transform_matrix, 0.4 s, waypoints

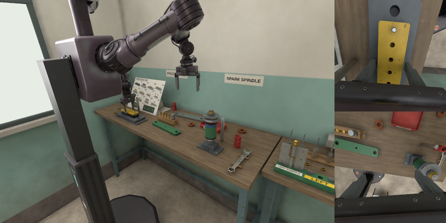R 436 -274 318, 0 0 -100, 26 -97 0, 110. L 395 307 68, 0 1 -100, -100 0 0, 66. Base. Camera -293 -857 561, 64 67 -37, 70 -71 -8
right matrix: 0.967 0.256 -0.004 0.436 0.256 -0.967 0.001 -0.274 -0.003 -0.002 -1.000 0.318; gripper: 0.110
left matrix: 0.000 -1.000 -0.002 0.395 -1.000 0.000 0.009 0.307 -0.009 0.002 -1.000 0.068; gripper: 0.066
base: 0.000 0.000 0.000

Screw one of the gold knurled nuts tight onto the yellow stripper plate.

right matrix: 0.967 0.256 -0.004 0.437 0.256 -0.967 0.001 -0.274 -0.004 -0.002 -1.000 0.318
left matrix: 0.035 -0.999 -0.002 0.397 -0.999 -0.035 0.000 0.320 0.000 0.002 -1.000 0.105
